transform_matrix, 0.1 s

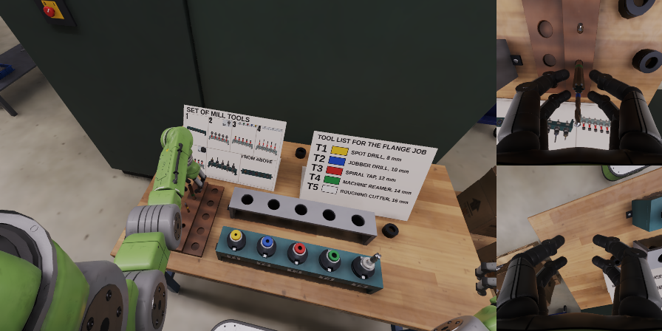R 354 -543 240, 0 0 -100, 28 96 0, 40, tips 19 -28 147, 18 28 147, -18 28 146, -18 -28 146. L 565 338 99, 0 0 -100, -1 100 0, 28, tips 19 22 147, 18 -22 146, -18 -21 147, -18 22 146. Base. Camera 107 15 882, 60 13 -79, 21 -98 0
right matrix: -0.959 0.285 -0.002 0.354 0.285 0.959 0.005 -0.543 0.003 0.004 -1.000 0.240; gripper: 0.040; thumb: 0.019 -0.028 0.147; index: 0.018 0.028 0.147; middle: -0.018 0.028 0.146; ring: -0.018 -0.028 0.146
left matrix: -1.000 -0.008 -0.001 0.565 -0.008 1.000 -0.001 0.338 0.001 -0.001 -1.000 0.099; gripper: 0.028; thumb: 0.019 0.022 0.147; index: 0.018 -0.022 0.146; middle: -0.018 -0.021 0.147; ring: -0.018 0.022 0.146
base: 0.000 0.000 0.000

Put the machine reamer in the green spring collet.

right matrix: -0.959 0.285 -0.001 0.353 0.285 0.959 0.005 -0.543 0.003 0.005 -1.000 0.240; thumb: 0.019 -0.029 0.146; middle: -0.018 0.029 0.146
left matrix: -1.000 -0.008 -0.002 0.566 -0.008 1.000 -0.001 0.337 0.002 -0.001 -1.000 0.077; gripper: 0.024; thumb: 0.019 0.020 0.146; index: 0.018 -0.020 0.145; middle: -0.018 -0.018 0.146; ring: -0.018 0.019 0.145
